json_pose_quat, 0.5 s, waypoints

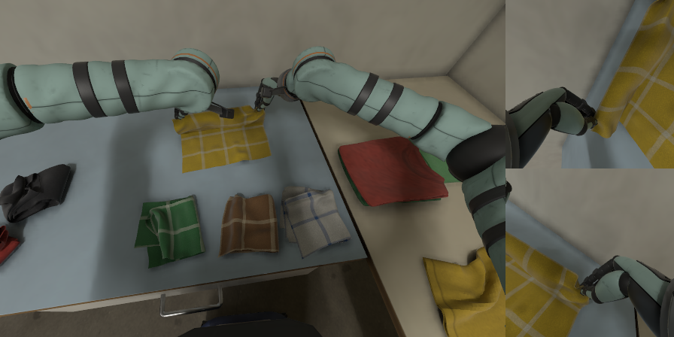R 675 -73 206, 6 32 -95, 98 14 11, 0, tips 14 40 103, 18 45 106, 3 39 103. L 633 126 222, 5 38 -92, -99 -14 -11, 0, tips 12 -42 102, 18 -45 105, 5 -42 103. Base. Head -5 38. Camera 229 -8 566, 57 -7 -82, -8 -100 3
{"right": {"position": [0.675, -0.073, 0.206], "rotation": [0.082, -0.640, -0.751, -0.143], "gripper": 0.000, "thumb": [0.014, 0.040, 0.103], "index": [0.018, 0.045, 0.106], "middle": [0.003, 0.039, 0.103]}, "left": {"position": [0.633, 0.126, 0.222], "rotation": [0.163, -0.746, 0.637, 0.108], "gripper": 0.000, "thumb": [0.012, -0.042, 0.102], "index": [0.018, -0.045, 0.105], "middle": [0.005, -0.042, 0.103]}, "base": [0.000, 0.000, 0.000], "head": [-0.087, 0.664]}

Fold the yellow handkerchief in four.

{"right": {"position": [0.651, -0.078, 0.192], "rotation": [0.062, -0.628, -0.758, -0.167], "thumb": [0.017, 0.066, 0.087], "index": [0.015, 0.021, 0.093], "middle": [0.004, 0.033, 0.099]}, "left": {"position": [0.604, 0.119, 0.204], "rotation": [0.189, -0.756, 0.621, 0.087], "thumb": [0.017, -0.065, 0.088], "index": [0.016, -0.024, 0.094], "middle": [0.004, -0.036, 0.099]}}
